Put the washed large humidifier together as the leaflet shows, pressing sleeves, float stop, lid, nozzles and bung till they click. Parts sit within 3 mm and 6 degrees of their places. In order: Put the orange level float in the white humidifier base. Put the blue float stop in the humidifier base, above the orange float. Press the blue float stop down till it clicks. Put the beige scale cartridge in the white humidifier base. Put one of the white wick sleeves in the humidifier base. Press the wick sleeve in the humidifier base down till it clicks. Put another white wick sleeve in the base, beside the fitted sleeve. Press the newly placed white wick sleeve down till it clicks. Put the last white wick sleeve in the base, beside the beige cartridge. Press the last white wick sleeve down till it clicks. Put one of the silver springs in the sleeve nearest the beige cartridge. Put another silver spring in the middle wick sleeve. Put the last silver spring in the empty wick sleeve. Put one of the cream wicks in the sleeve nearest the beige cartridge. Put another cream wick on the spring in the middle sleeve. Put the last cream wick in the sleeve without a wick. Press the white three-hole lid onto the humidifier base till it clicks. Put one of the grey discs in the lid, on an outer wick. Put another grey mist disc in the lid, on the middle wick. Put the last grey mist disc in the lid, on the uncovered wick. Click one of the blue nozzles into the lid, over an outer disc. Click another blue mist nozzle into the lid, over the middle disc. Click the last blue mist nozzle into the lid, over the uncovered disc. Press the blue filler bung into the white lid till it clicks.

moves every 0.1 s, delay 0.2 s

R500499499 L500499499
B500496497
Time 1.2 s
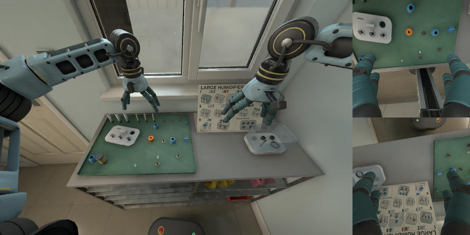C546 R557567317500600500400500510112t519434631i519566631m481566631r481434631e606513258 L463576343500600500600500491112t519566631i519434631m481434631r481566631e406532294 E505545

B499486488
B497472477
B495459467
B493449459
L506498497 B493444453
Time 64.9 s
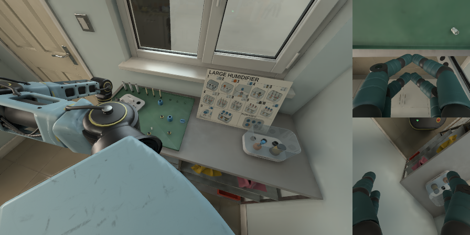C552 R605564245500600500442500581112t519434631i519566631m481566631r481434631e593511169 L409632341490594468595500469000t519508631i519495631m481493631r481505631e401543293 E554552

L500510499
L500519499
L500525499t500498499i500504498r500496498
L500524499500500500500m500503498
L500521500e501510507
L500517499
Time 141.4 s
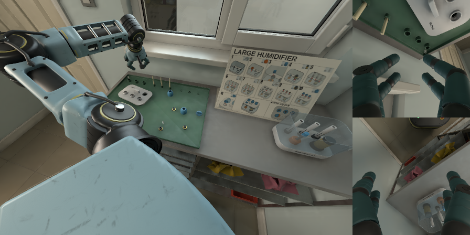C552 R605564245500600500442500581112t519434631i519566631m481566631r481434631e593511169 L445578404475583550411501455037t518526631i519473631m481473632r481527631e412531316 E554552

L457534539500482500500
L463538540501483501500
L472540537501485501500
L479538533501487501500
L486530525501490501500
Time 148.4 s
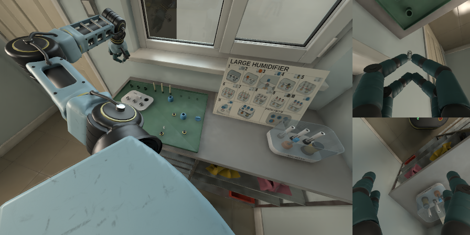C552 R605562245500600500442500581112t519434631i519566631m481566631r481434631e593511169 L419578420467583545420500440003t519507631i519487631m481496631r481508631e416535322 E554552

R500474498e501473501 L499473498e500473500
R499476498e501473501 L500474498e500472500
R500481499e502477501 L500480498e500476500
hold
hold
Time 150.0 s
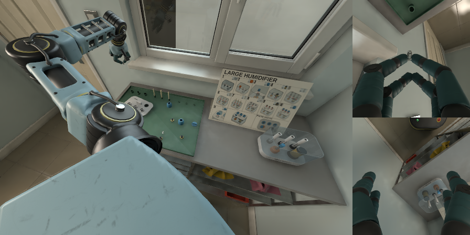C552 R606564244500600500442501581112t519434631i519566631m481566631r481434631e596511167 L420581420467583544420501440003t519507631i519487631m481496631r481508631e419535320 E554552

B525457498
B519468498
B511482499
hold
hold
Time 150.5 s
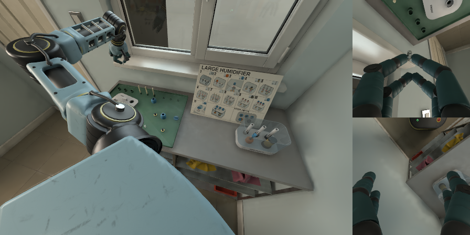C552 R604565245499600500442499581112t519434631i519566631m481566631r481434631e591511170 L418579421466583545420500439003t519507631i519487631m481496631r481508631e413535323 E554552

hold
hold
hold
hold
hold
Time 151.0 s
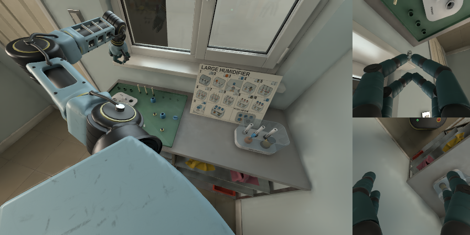C552 R605564245500600500442500581112t519434631i519566631m481566631r481434631e594511168 L419580420467583544420501439003t519507631i519487631m481496631r481508631e417535322 E554552

hold
hold
hold
hold
hold
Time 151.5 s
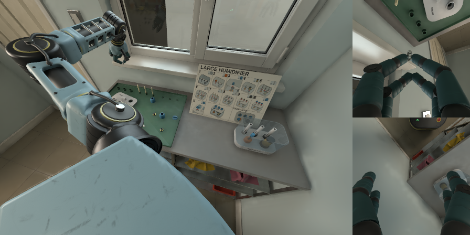C552 R605564245500600500442500581112t519434631i519566631m481566631r481434631e593511169 L419580420467583544420500439003t519507631i519487631m481496631r481508631e416535322 E554552

hold
L511500493500504500500
L523502488500508500500
L533503483500511500500
L537503482500512500500
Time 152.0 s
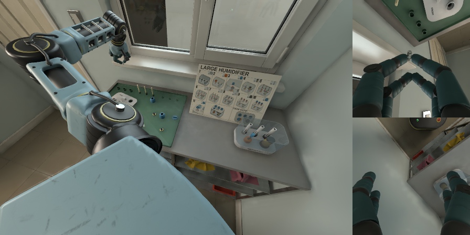C552 R605564245500600500442500581112t519434631i519566631m481566631r481434631e593511169 L420580420467583545420500440003t519507631i519487631m481496631r481508631e416535322 E554552

L541504480500513500500
L546505478500515499500
L553506475500518499500
L559506472499520499500
L564507470499522500500e499504500
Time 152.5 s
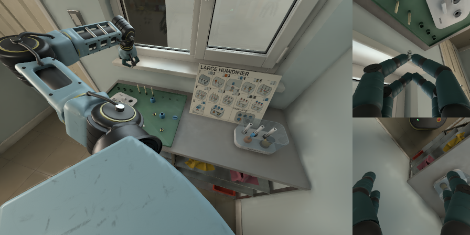C552 R605564245500600500442500581112t519434631i519566631m481566631r481434631e593511169 L435581413475583550411500455003t519507631i519487631m481496631r481508631e413533318 E554552

L565507469499522500500
L566507469500522500500
L566507469500522499500
L566507469500522499500
L566506469500522499500
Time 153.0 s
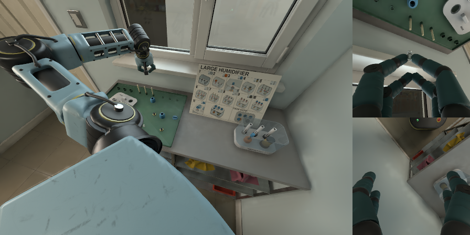C552 R605564245500600500442500581112t519434631i519566631m481566631r481434631e593511169 L461584402490583555401500483003t519507631i519487631m481496631r481508631e413533317 E554552

L566507468499523499500
L566507468499523499500
L566507469500522500500
L566507469500522500500
L566507469500522500500
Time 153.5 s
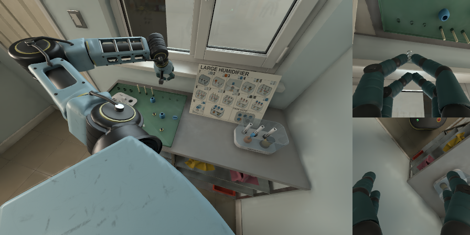C552 R605564245500600500442500581112t519434631i519566631m481566631r481434631e593511169 L489588389508583555401500514003t519507631i519487631m481496631r481508631e417536324 E554552

L565507468500522499500
L565507468500522499500
L564507468500522499500
L564506468500522499500
L564506468500522499500
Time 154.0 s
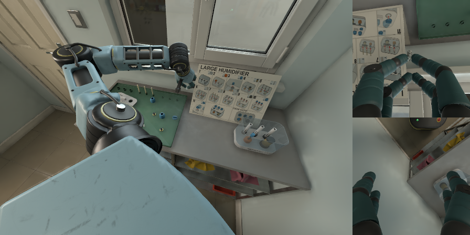C552 R605564245500600500442500581112t519434631i519566631m481566631r481434631e593511169 L517591377524583550410500544003t519507631i519487631m481496631r481508631e428544335 E554552

L565506468500522499500
L565506469500522499500e551523517
L565507468500522500500e554522513
L564507468501522500500e555520509
L564507467501522499500e555519505
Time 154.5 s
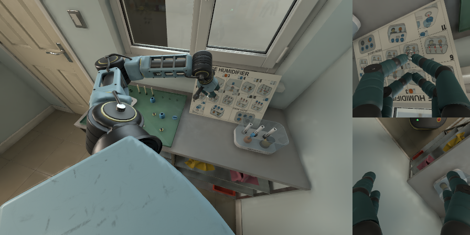C552 R605564245500600500442500581112t519434631i519566631m481566631r481434631e593511169 L544594364539583540428500570003t519507631i519488631m481496631r481508631e447555345 E554552

L564507467500522499500e556518501
L564507468500522499500e556514498
L564506468500522499500t500494498i500510497
L564507468500522499500
L564506468500522499500
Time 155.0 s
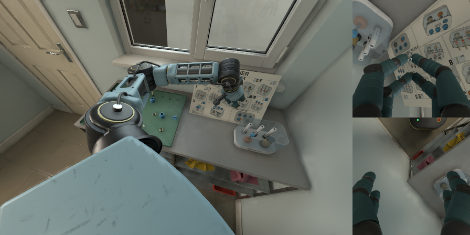C552 R604564245500600500442500581112t519434631i519566631m481566631r481434631e593511169 L571597350549583526454500589003t519507631i519488631m481496631r481508631e470563347 E554552

L564507468500522499500
L564507469501522499500
L563507468501522498500
L562507469501521498500
L555512472500518499500
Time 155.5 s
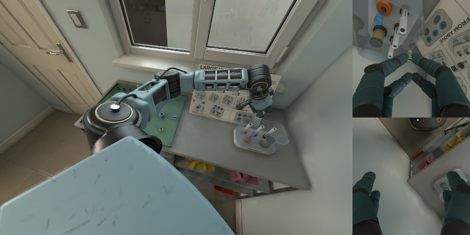C552 R604564245500600500442500581112t519434631i519566631m481566631r481434631e592511169 L599600337554584508484501599003t519507632i519487632m481496631r481508631e493566341 E554552

L546518477500514499500
L530521485500509499500
L516520493
L505514498
L500507501
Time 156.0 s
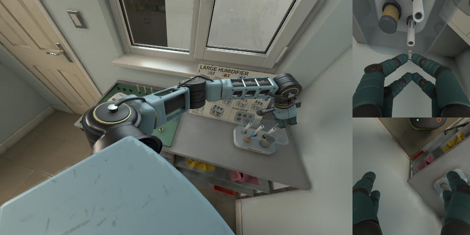C552 R604564244500600500442500581112t519434631i519566631m481566631r481434631e592511169 L621606325555583494509501600003t519507632i519487632m481496631r481508631e513566328 E554552

hold
hold
hold
hold
hold
L498499501
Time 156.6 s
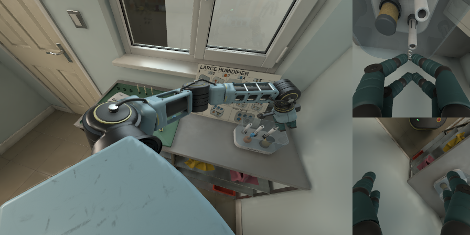C552 R604564244500600500442500581112t519434631i519566631m481566631r481434631e592511169 L623610325555583494510501599003t519507632i519487632m481496631r481508631e515567326 E554552

L497499502
hold
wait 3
L498503501
L498506502
L498509502
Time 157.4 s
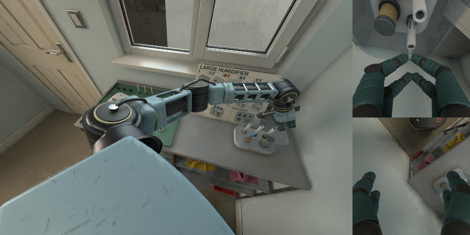C552 R604564244500600500442500581112t519434631i519566631m481566631r481434631e592511169 L622610325555583494510501600003t519507632i519487632m481496631r481508631e515567326 E554552

L498509501
L498507500
hold
hold
hold
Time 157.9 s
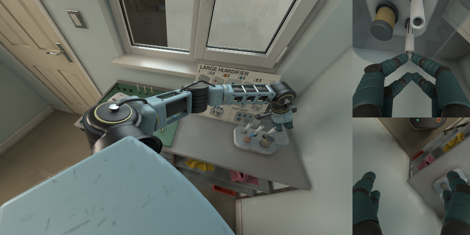C552 R604564244500600500442500581112t519434631i519566631m481566631r481434631e592511169 L622613326556583494510501600003t519507632i519487632m481496631r481508631e515568326 E554552

hold
Lt500497499i500505498m500504498r500497499
L498498500t500499500i500499500m500499500r500499500
Lt500502500i500498500m500498500r500502500
Lt500504500i500496500m500496500r500504500
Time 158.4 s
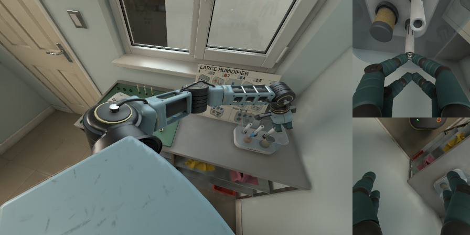C552 R604564244500600500442500581112t519434631i519566631m481566631r481434631e592511169 L622614326555583494510501600004t519507632i519487632m481496631r481508631e515568326 E554552

Lt500512499i500491499m500488500r500510500
Lt500519499i500483499m500479500r500518500
Lt500515499i500489500r500514500
Li500495500r500509500
hold
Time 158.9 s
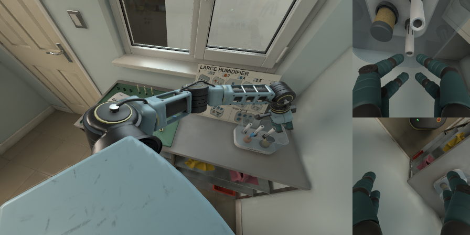C552 R604564244500600500442500581112t519434631i519566631m481566631r481434631e592511169 L622613326555583494510501600025t519519632i519478631m481484632r481518631e514568326 E554552

hold
L498493499r500501500
L497482500
L490475501501502500500
L477476503501507500500
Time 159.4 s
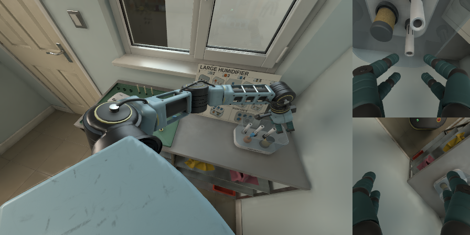C552 R604564244500600500442500581112t519434631i519566631m481566631r481434631e592511169 L622613326555583494510501600039t519527631i519472631m481473631r481527631e514568326 E554552

L461483504500512501500
L447491507500518502500
L436496508500522502500
L430499509500524502500
L427500509500525503500
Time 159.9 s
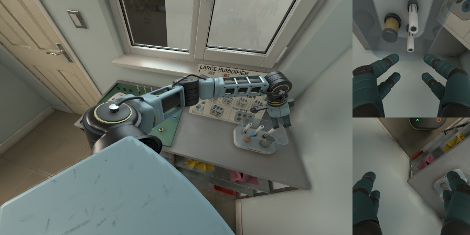C552 R604564244499600500442500581112t519434631i519566631m481566631r481434631e592511169 L612605327554583489520499598039t519527631i519472631m481473631r481527631e505567334 E554552

L426500508500526503500
L426500508501527503500
L427500508501527503500
L427500508501526503500
L427500508501526503500
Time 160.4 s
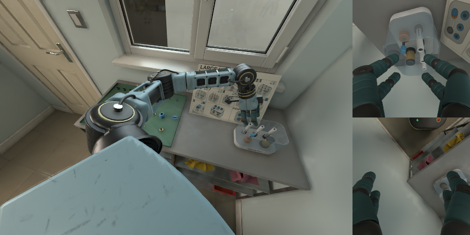C552 R604564244499600500442500581112t519434631i519566631m481566631r481434631e592511169 L583605331545585473552499585039t519527631i519473631m481473631r481527631e482568344 E554552

L427500508501526503500
L426500508501526503500
L427500509501526502500
L427500509501526502500
L427500508501526502500
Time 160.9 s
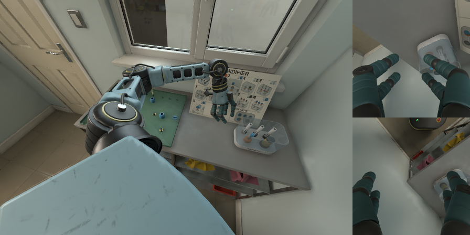C552 R604564245499600500442500581112t519434631i519566631m481566631r481434631e593511169 L553605334531587462579499561039t519527631i519473631m481473631r481527631e460564346 E554552

L427500508502526502500
L427500508502526502500
L427500509502525502500
L427500509502525502500
L427500509502525501500
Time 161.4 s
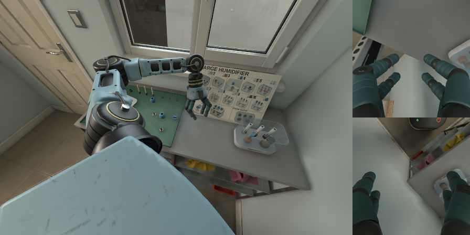C552 R604564245500600500442500581112t519434631i519566631m481566631r481434631e593511169 L523605338515589456596498529039t519527631i519473631m481473631r481527631e440554342 E554552

L427500508502526501500
L427499509502525501500e471470475
L427499509502525501500
L427499510502525501500
L427500509502525500500
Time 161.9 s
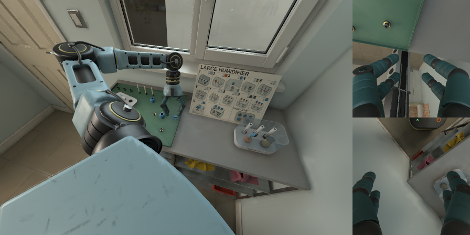C552 R605564245500600500442500581112t519434631i519566631m481566631r481434631e593511169 L493606342498590457600499494039t519527631i519473631m481473631r481527631e426540333 E554552

L427500510502525500500
L427501509502525500500
L427502509502525500500
L427507507502525500500
L428513505502526500500e488486472
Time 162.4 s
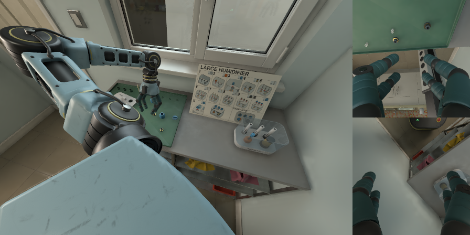C552 R605564245500600500442500581112t519434631i519566631m481566631r481434631e593511169 L463606347485592463592499460039t519527631i519473631m481473631r481527631e416529321 E554552

L431522502502522500500e490491476
L436532498502515500500e492497483
L445539494501508500500
L457543491
L470540490501502501500
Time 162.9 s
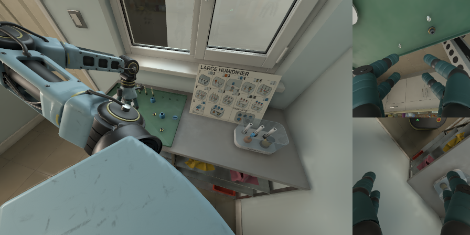C552 R605564245500600500442500581112t519434631i519566631m481566631r481434631e593511169 L434613350476593471575499433039t519527631i519473631m481473631r481527631e412523310 E554552

L481533490
L489521492
L495511495
hold
hold
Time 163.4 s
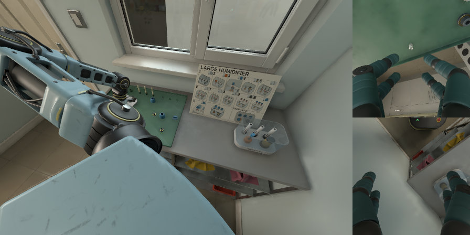C552 R605564245500600500442500581112t519434631i519566631m481566631r481434631e593511169 L422628346474593472572499431039t519527631i519473631m481473631r481527631e411525311 E554552

hold
hold
hold
L500499498
L500499497
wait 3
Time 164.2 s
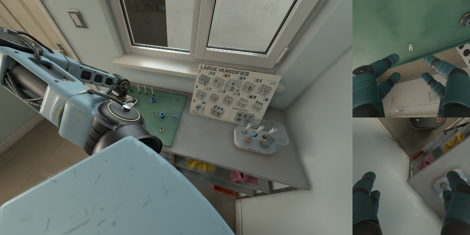C552 R605564245500600500442500581112t519434631i519566631m481566631r481434631e593511169 L421629346474593473572500431039t519527631i519473631m481473631r481527631e411525311 E554552

L496508495t500495500i500506500m500505500r500495500
L492516492
L490524490t500495500i500506500m500505500r500495500
L491525490t500495500i500506500m500506500r500495500e500510506
L494523493t500495500i500506500m500505500r500495500
L497517496t500495500i500506500m500506500r500495500
